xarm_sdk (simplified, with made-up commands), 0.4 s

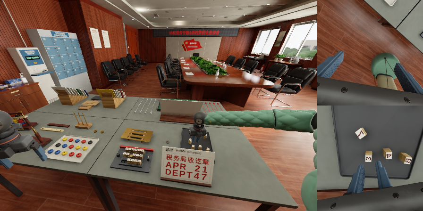R 641 -458 100, 0 1 -100, -25 -97 0, 24. L 593 431 293, 0 0 -100, 0 -100 0, 110. Camera 148 -26 732, 84 -25 -48, -28 -96 0
right.set_servo_cartesian([641.4, -458.4, 100.1, -179.7, 0.1, -14.4])
right.set_gripper_position(186)
left.set_servo_cartesian([593.3, 430.7, 293.5, 179.8, -0.1, 0.0])
left.set_gripper_position(850)

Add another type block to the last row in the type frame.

right.set_servo_cartesian([626.6, -506.6, 78.6, -179.9, 0.2, -22.3])
left.set_servo_cartesian([593.2, 430.4, 293.7, 179.9, 0.0, 0.1])
